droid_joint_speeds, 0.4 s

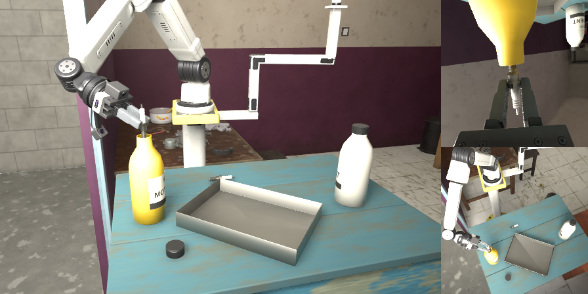R joints 34 37 92 69 76 -127, 615 -134 221, 48 77 -42, -85 53 0, 15. Camera 1285 -56 405, -93 12 -34, 12 99 1

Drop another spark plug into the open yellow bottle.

[0.00, 0.04, 0.01, 0.01, -0.03, -0.06, 0.40]
